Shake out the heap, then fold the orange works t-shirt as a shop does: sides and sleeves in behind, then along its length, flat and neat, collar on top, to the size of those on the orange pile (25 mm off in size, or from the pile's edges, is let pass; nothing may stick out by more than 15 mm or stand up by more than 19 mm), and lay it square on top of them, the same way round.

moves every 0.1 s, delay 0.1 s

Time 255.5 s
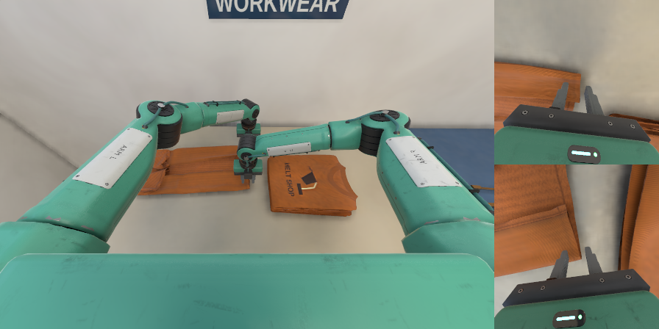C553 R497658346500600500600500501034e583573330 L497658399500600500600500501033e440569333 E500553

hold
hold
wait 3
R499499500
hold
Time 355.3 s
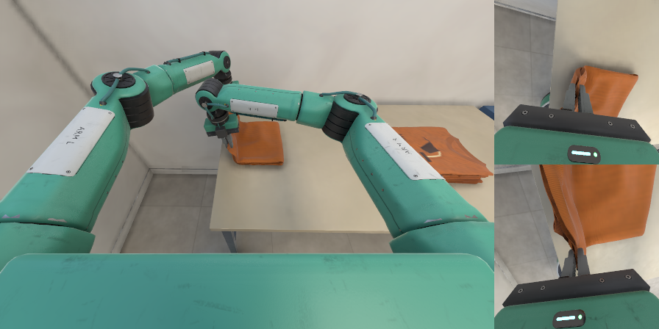C553 R480618362516599500599484502005e559563334 L479618417517599500599483502007e427552334 E500553

R516483495499500504500 L516482495500500505500
R515482495499500504500 L515482495500500505500
R515482495500500504500 L515482494500500504500
R515482495500500504500 L514481493500500504500e521489498
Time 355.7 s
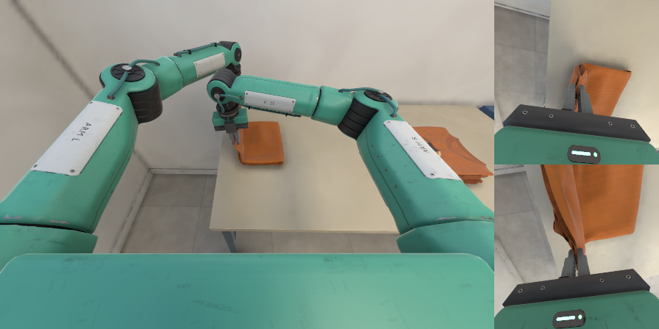C553 R487611361510599500599490502005e569561334 L486611416510599500599490502007e434548334 E500553

R514481494500500503500 L514480493500500504500
R513481494500500502500 L513480493500500503500
R513480494500500502500 L512480493500500502500
R512480494500500502500 L510480493500500502500
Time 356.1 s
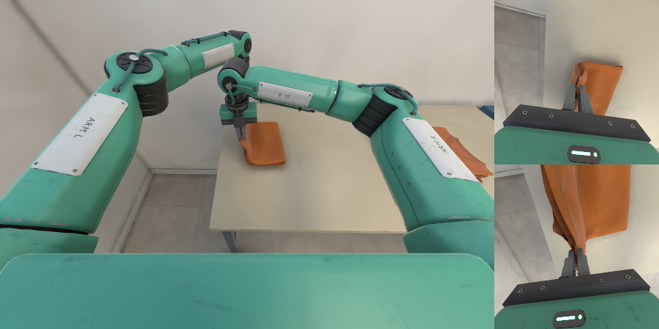C553 R492603359506600500600494502005e577558333 L491603414506600500600494502007e440542333 E500553

R512479493500500502500e515486497 L511479492500500502500e512498498
R511479492499500502500e514479496 L512479491500500502500e514492496
R510479493499500502500e514481496 L510480491500500502500
R510479493500500502500 L509478492
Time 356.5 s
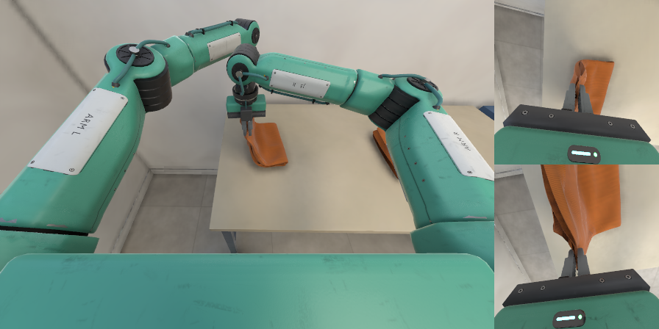C553 R497595357503600500600497502005e583552332 L496595411503600500600497502007e444539333 E500553

R510478493 L509478492500500501500
R509479492500500501500 L509479491500500502500
R508479492500500502500 L508479491
R507483493e507492497 L507482492
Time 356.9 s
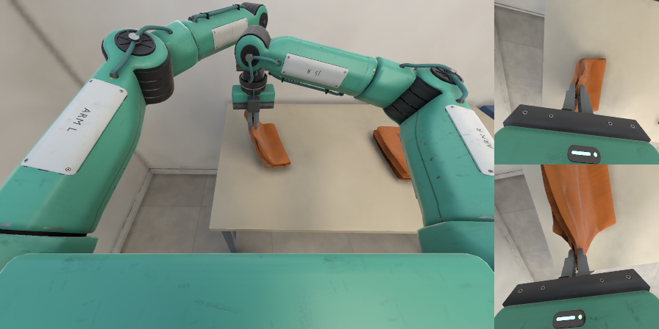C553 R501586354501600500600499502005e588547330 L500586409501600500600499502007e447533331 E500553

R505488496e506489497 L504487494500500501500
R502493498e503491498
R500497498 L499498498
hold
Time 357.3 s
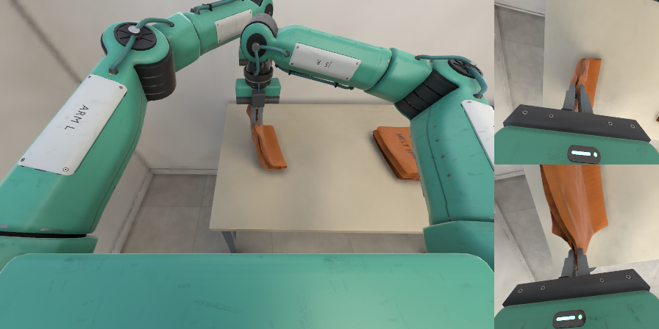C553 R503583353500600500600500502005e591543329 L502582408500600500600500502007e449531331 E500553

hold
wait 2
R498499498
L498499497
hold
